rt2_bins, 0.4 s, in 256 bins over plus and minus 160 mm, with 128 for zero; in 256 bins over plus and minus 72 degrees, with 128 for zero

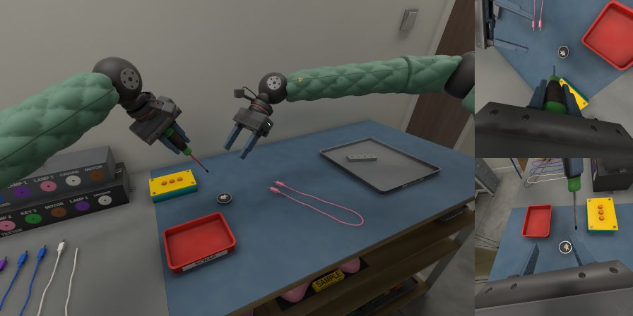R 747 -68 187, -8 71 -70, 99 10 -1, 62. L 797 71 226, 10 -49 -86, -19 84 -50, 29. Base. Camera 267 210 487, 74 -44 -51, -53 -85 -4

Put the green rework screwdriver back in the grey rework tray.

0 126 133 123 128 128 128 112 89 98 124 113 121 124 231 128 128 128
